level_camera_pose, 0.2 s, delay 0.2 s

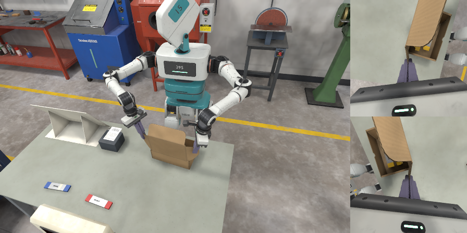R -240 890 837, 21 97 -10, -73 9 -67, 2. L 43 888 717, -21 97 8, -4 -9 100, 2. Base. Camera 1869, -5 67 74, 100 7 0
R440722459521597490427509433002 L511722429479597508496491600002 B500500500

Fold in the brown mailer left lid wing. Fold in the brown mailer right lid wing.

R447723465503596472402498480000 L510723438478596482445503584000
